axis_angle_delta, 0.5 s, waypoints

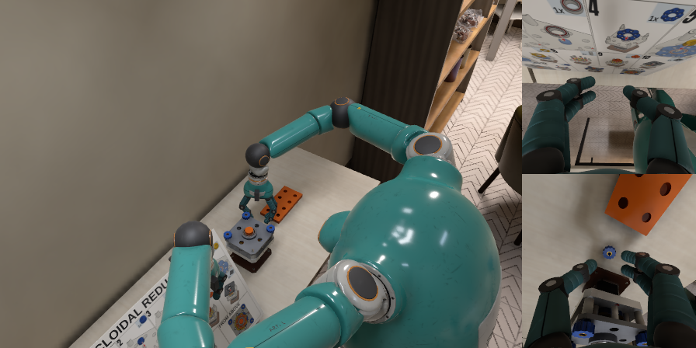R 452 -65 60, -6 11 -99, -87 -49 0, 34, tips 0 -26 145, 12 25 146, -12 25 147. L 313 322 218, -1 -1 -100, -1 -100 1, 39, tips 0 29 145, 12 -27 147, -12 -27 147. Base. Camera -83 642 1082, 43 -59 -69, -82 -58 -2

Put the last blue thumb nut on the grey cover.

right position: -0.4 0.5 -4.5; rotation: -0.20 0.81 0.55 0.5; gripper: 3.4; thumb: 0.0 -0.1 0.0; index: 0.0 0.0 0.0; middle: 0.0 0.0 0.0
left gripper: 3.9; thumb: 0.0 0.0 0.0; index: 0.0 0.0 0.0; middle: 0.0 0.1 0.0
base: 0.0 0.0 0.0
